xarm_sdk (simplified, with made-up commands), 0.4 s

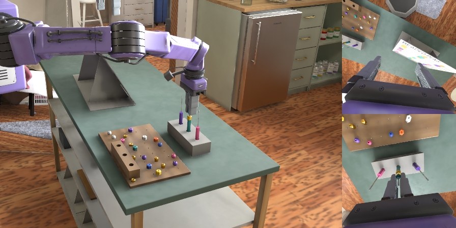R 638 -356 125, 0 0 -100, 23 97 0, 12. L 563 43 402, 0 0 -100, 0 100 0, 94. Base. Camera -214 -1242 721, 58 68 -45, 77 -64 4
right.set_servo_cartesian([637.6, -356.1, 125.2, -180.0, -0.2, 167.0])
right.set_gripper_position(113)
left.set_servo_cartesian([562.5, 42.8, 402.2, 179.8, 0.2, 179.7])
left.set_gripper_position(850)
base.move(0.0, 0.0, 0.0)

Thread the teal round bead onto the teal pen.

right.set_servo_cartesian([637.0, -357.5, 115.5, -180.0, 0.0, 166.8])
right.set_gripper_position(78)
left.set_servo_cartesian([561.9, 43.0, 402.0, 179.7, 0.1, 179.7])
base.move(0.1, 0.1, 0.0)
